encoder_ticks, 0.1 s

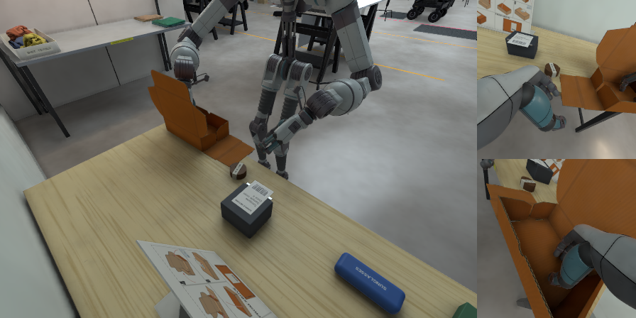R joints 47 35 -58 101 39 -58 16, 643 -42 24, 0 -2 -100, 78 63 -1, 44, tips 21 26 153, 30 91 154, 6 90 155. L joints -4 31 10 113 58 -58 31, 525 319 53, 8 -69 -72, -96 -25 13, 56, tips 22 -20 153, 30 -96 155, 5 -96 154. Torso joints 552. Base. Camera 1155 770 643, -53 -52 -67, -69 73 -2
2588,2449,1385,3195,2494,1393,2226,44,21,26,153,30,91,154,6,90,155,2008,2402,2164,3333,2708,1389,2397,56,22,-20,153,30,-96,155,5,-96,154,552,0,0,2048

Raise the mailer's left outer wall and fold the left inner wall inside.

2592,2440,1377,3182,2491,1380,2224,49,21,26,153,31,101,156,6,90,155,2011,2402,2163,3333,2704,1388,2400,56,21,-19,153,30,-97,155,5,-96,154,551,0,0,2048
